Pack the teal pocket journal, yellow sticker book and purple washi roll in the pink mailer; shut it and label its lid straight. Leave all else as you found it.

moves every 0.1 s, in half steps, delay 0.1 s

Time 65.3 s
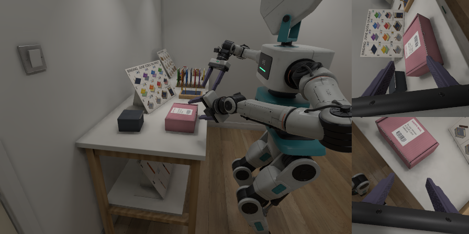C525 R548582528458587472445500583080e618538607 L523587458458542580558581488081e590548340

hold
hold
hold
hold
hold
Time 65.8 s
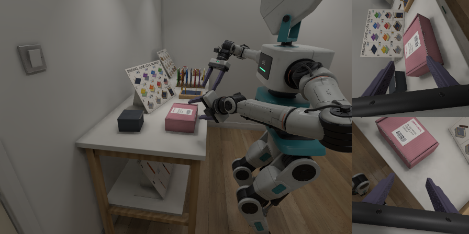C525 R548582528458587473445500583080e618538607 L523587458458542580558581488081e590548340

done
